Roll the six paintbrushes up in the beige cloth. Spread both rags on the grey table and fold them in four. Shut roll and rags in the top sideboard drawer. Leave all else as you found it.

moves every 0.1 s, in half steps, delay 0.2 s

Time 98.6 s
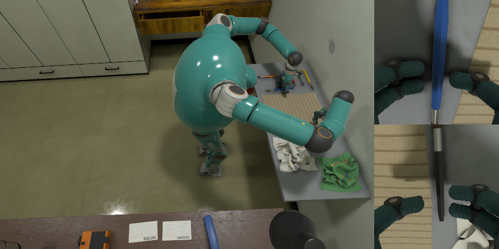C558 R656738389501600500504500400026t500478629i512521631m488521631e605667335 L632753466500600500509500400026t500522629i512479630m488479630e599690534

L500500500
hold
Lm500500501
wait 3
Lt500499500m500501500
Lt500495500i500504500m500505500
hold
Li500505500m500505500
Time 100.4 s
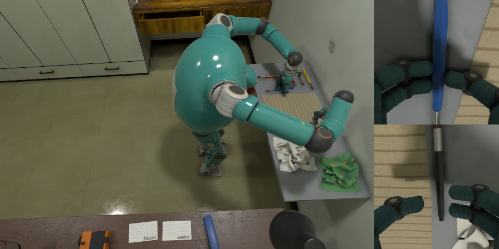C558 R656738389501600500504500400026t500478629i512521631m488521631e605667335 L632754466500600500509500400011t500517630i512488631m488488631e599690534

Lt500496499i500502500m500503499
L500502500i500502499
hold
L500504500m500503499
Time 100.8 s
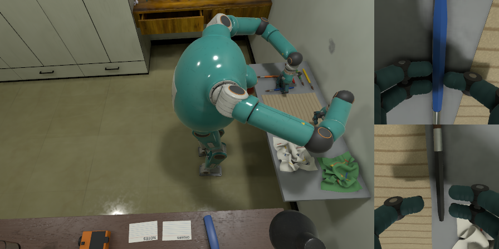C558 R656738389501600500504500400026t500478629i512521631m488521631e605667335 L632754466500600500509500400010t500515629i512488630m488488630e599690534

hold
L500502500
hold
hold
hold
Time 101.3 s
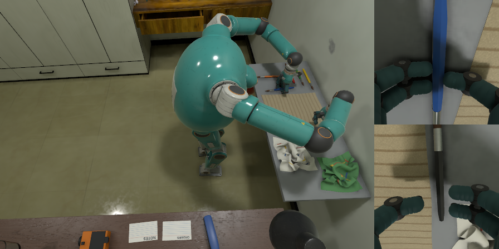C558 R656738389501600500504500400026t500478629i512521631m488521631e605667335 L632754466500600500509500400010t500515629i512488630m488489630e599690534

hold
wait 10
L500494500
L500488500
L500482500
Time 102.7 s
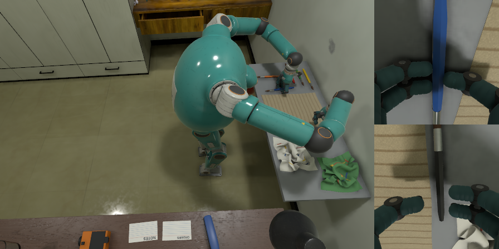C558 R656738389501600500504500400026t500478629i512521631m488521631e605667335 L632754466500600500509500400010t500515629i512488630m488489630e599690534

L500480500502498500500
L500480494502490500500
L500482486500482500500
L500482484500478502500
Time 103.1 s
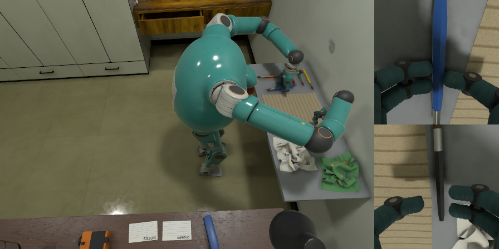C558 R656738389501600500504500400026t500478629i512521631m488521631e605667335 L632750466500600501510501401010t500515630i512488630m488489631e600688534

L500480482500478502500
L502482480500476500500
L502486480500474500500
L500490478500472500500
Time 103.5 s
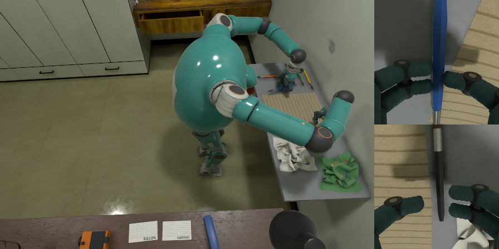C558 R656738389501600500504500400026t500478629i512521631m488521631e605667335 L632746462500600500526501404010t500515630i512488630m488489631e602687531

L500494476500472500500
L500498476500472500500
L500500474500472500500
L500500472500470500500
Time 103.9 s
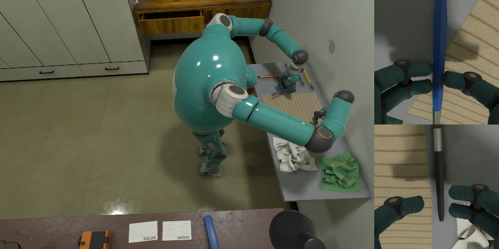C558 R656738389501600500504500400026t500478629i512521631m488521631e605667335 L633744458500600501546501411010t500515630i512488630m488489631e604688527

L502500472500470500500
L502502472500470502500
L500502470500470502500
L500500470500468500500
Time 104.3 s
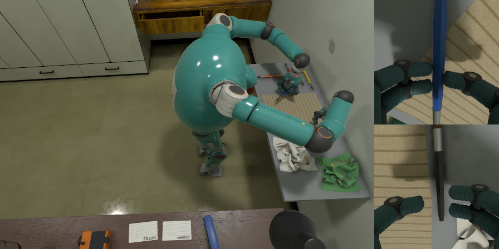C558 R656738389501600500504500400026t500478629i512521631m488521631e606667335 L633744452500600501565500424010t500515630i512488630m488489631e605689522

L500500472500468500500
L500502472500470500500
L500502472500470500500
L500500470500470500500
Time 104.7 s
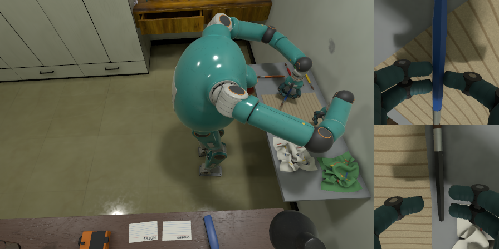C558 R656738389501600500504500400026t500478629i512521631m488521631e606667335 L633744445500600501581501442010t500515630i512488630m488489631e607691516

L502500472500470500500
L502500472500470500500
L500500472500470500500
L500502474500470500500
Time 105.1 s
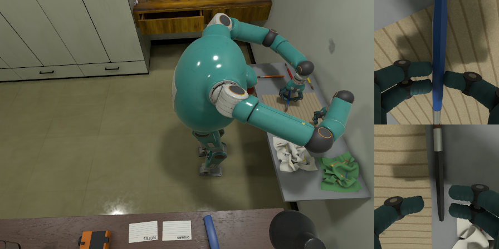C558 R656738389501600500504500400026t500478629i512521631m488521631e606667335 L633744439500600501592501462010t500515630i512488630m488489631e608692509

L500502474500472500500
L500504474500474500500
L500506478500476500500e496514476
L500514480500478500500
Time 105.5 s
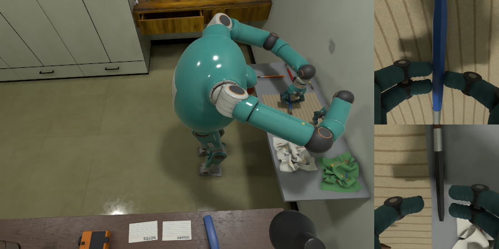C558 R656738389501600500504500400026t500478629i512521631m488521631e606667335 L634744433500600501599500483010t500515630i512488630m488489631e608693503

L500522482500482500500
L500532486498486500500
L500540490498490500500
L500528494
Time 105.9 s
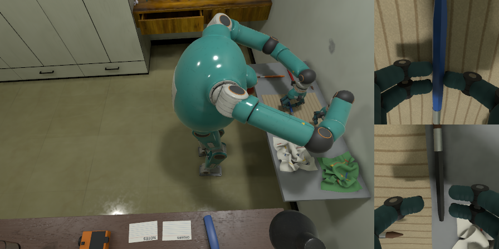C558 R656738389501600500504500400026t500478629i512521631m488521631e606667335 L634748429500600501600500498010t500515630i512488630m488489631e607696498

hold
hold
hold
Li500501500m500502499
Lt500499500m500501500
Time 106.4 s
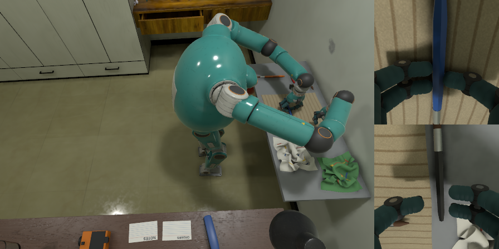C558 R656738389501600500504500400026t500478629i512521631m488521631e605667335 L634753428500600500600500501010t500515630i512488630m488489631e606699497

Lt500501500i500499500m500499500
Lt500502500i500498500m500498500
Lt500504500i500496500m500496500
Lt500505500i500495500m500495500
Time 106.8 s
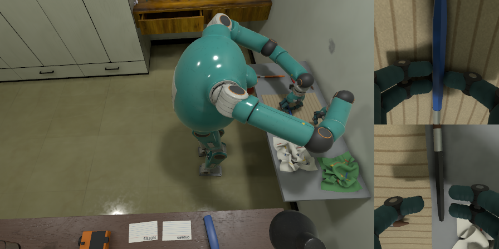C558 R656738389501600500504500400026t500478629i512521631m488521631e606667335 L634753428500600500600500501011t500516630i512487631m488488631e606699497

Lt500505500i500494500m500492500
Li500495500
hold
hold
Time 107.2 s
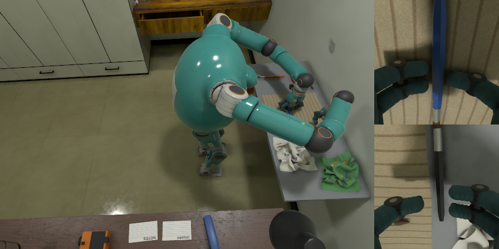C558 R656738389501600500504500400026t500478629i512521631m488521631e606667335 L634753428500600500600500501021t500521630i512482631m488483631e606699497

hold
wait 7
L500478500
L500456502
L500454508502504500500
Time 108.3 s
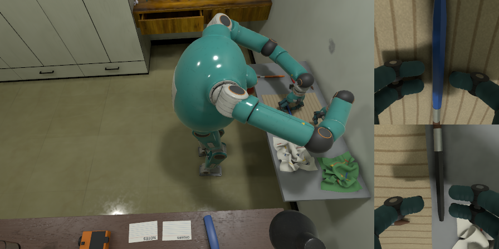C558 R656738389501600500504500400026t500478629i512521631m488521631e606667335 L634753428500600500600500501027t500522630i512479631m488479631e606699497

L496466514502510500500
L496474520500514500500
L496480526500518500500e506480530
L495490532500522500500e507474538
